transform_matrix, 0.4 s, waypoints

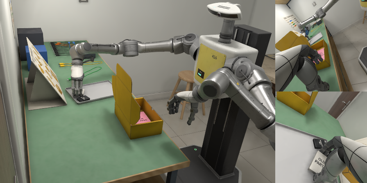R 768 -298 820, 1 1 -100, 29 96 2, 64, tips 12 10 134, 25 91 136, 7 91 136, -11 91 132. L 465 298 954, 2 -8 -100, -26 96 -9, 69, tips 12 -9 134, 25 -94 136, 7 -94 135, -11 -94 131. Base. Camera 1034 1055 1510, -38 -81 -44, -92 39 7
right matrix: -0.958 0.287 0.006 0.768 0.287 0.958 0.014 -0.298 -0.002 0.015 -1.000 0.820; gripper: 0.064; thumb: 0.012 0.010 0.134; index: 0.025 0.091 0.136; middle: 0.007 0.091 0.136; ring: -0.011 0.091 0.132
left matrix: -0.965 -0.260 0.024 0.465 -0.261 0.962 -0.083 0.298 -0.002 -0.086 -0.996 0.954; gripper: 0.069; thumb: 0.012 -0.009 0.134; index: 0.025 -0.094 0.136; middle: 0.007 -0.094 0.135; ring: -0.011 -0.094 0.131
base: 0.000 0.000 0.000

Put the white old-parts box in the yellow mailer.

right matrix: -0.949 0.317 0.006 0.758 0.317 0.948 0.017 -0.292 -0.001 0.018 -1.000 0.902; gripper: 0.050; thumb: 0.013 0.032 0.132; index: 0.024 0.080 0.135; middle: 0.007 0.084 0.135; ring: -0.011 0.088 0.131
left matrix: -0.965 -0.260 0.025 0.465 -0.261 0.962 -0.082 0.297 -0.003 -0.086 -0.996 0.954; thumb: 0.012 -0.008 0.134; index: 0.025 -0.093 0.136; middle: 0.007 -0.094 0.136
